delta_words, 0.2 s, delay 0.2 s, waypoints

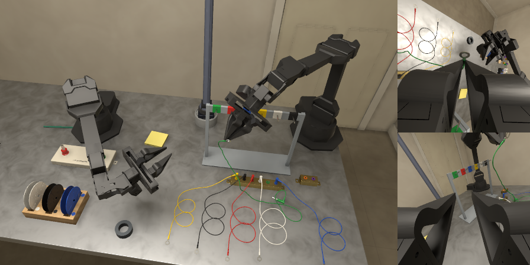R -97 661 594, 77 -5 63, 62 24 -74, 24. L 81 588 590, -62 72 -32, -76 -64 5, 3. Camera 889, 0 70 72, 100 0 0

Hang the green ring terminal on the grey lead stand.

R right 90 down 10 near 20 tipaway 49 ccw 7 tipright 6 close 9 L left 36 down 8 away 14 tipnear 7 cw 4 tipleft 1 close 3
